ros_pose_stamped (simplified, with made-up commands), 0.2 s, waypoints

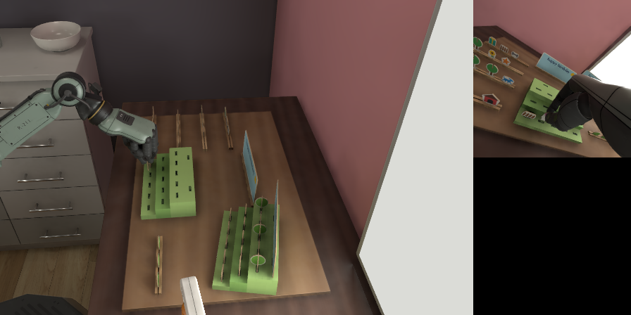R 448 -265 82, 9 -9 -99, 50 -86 12, 0, tips 19 49 148, 22 64 150, 8 54 76, -14 52 68. Base. Camera -143 -947 797, 65 43 -63, 58 -82 3
pose: {position: {x: 0.4480, y: -0.2648, z: 0.0818}, orientation: {x: 0.963, y: 0.260, z: 0.032, w: 0.055}}
gripper: {position: 0.0000}
thumb: {thumb_x: 0.0195, thumb_y: 0.0487, thumb_z: 0.1480}
index: {index_x: 0.0224, index_y: 0.0642, index_z: 0.1499}
middle: {middle_x: 0.0081, middle_y: 0.0536, middle_z: 0.0763}
ring: {ring_x: -0.0137, ring_y: 0.0520, ring_z: 0.0676}
base: {forward: 0.0000, left: 0.0000, turn_left: 0.000}

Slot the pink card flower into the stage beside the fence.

pose: {position: {x: 0.4475, y: -0.2661, z: 0.0682}, orientation: {x: 0.965, y: 0.255, z: 0.029, w: 0.058}}
thumb: {thumb_x: 0.0206, thumb_y: 0.0588, thumb_z: 0.1448}
index: {index_x: 0.0239, index_y: 0.0539, index_z: 0.1460}
middle: {middle_x: 0.0081, middle_y: 0.0529, middle_z: 0.0767}
ring: {ring_x: -0.0137, ring_y: 0.0513, ring_z: 0.0678}
